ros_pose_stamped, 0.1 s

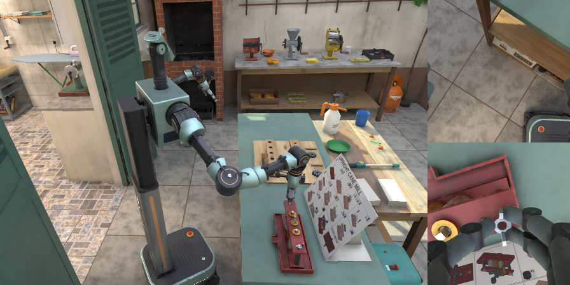R 433 -544 162, -1 4 -100, 70 72 2, 7, tips 0 -12 145, 12 12 146, -12 13 146. L 542 488 253, 44 0 -90, 0 -100 0, 126, tips 0 75 145, 12 -74 147, -12 -74 147. Base. Camera -297 -1291 1100, 36 76 -53, 89 -45 -4
right_pose: {position: {x: 0.4328, y: -0.5438, z: 0.1625}, orientation: {x: -0.377, y: -0.926, z: -0.015, w: 0.013}}
right_gripper: {position: 0.0074}
right_thumb: {thumb_x: 0.0000, thumb_y: -0.0120, thumb_z: 0.1451}
right_index: {index_x: 0.0115, index_y: 0.0117, index_z: 0.1463}
right_middle: {middle_x: -0.0115, middle_y: 0.0133, middle_z: 0.1461}
left_pose: {position: {x: 0.5419, y: 0.4880, z: 0.2532}, orientation: {x: 0.974, y: 0.000, z: 0.225, w: 0.001}}
left_gripper: {position: 0.1261}
left_thumb: {thumb_x: 0.0000, thumb_y: 0.0751, thumb_z: 0.1455}
left_index: {index_x: 0.0115, index_y: -0.0741, index_z: 0.1465}
left_middle: {middle_x: -0.0115, middle_y: -0.0741, middle_z: 0.1465}
base: {forward: 0.0000, left: 0.0000, turn_left: 0.000}

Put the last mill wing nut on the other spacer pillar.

right_pose: {position: {x: 0.4321, y: -0.5440, z: 0.1606}, orientation: {x: -0.377, y: -0.926, z: -0.017, w: 0.015}}
right_gripper: {position: 0.0000}
right_thumb: {thumb_x: 0.0000, thumb_y: -0.0038, thumb_z: 0.1420}
right_index: {index_x: 0.0115, index_y: 0.0061, index_z: 0.1439}
right_middle: {middle_x: -0.0115, middle_y: 0.0061, middle_z: 0.1433}
left_pose: {position: {x: 0.5414, y: 0.4880, z: 0.2535}, orientation: {x: 0.974, y: 0.000, z: 0.225, w: 0.001}}
base: {forward: -0.0001, left: -0.0001, turn_left: 0.000}
